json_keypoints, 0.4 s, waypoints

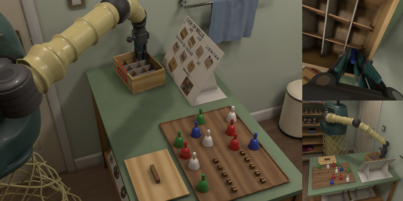R 893 203 81, 0 0 -100, 25 97 0, 20. Base. Camera -190 -1130 1125, 51 59 -62, 74 -67 -4
{"arm": {"points": [893.5, 202.6, 201.1, 888.1, 183.4, 81.0, 898.3, 222.1, 81.1]}, "base": [0.0, 0.0, 0.000]}

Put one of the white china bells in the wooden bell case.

{"arm": {"points": [893.5, 200.8, 249.6, 888.1, 181.6, 129.5, 898.3, 220.7, 129.6]}}
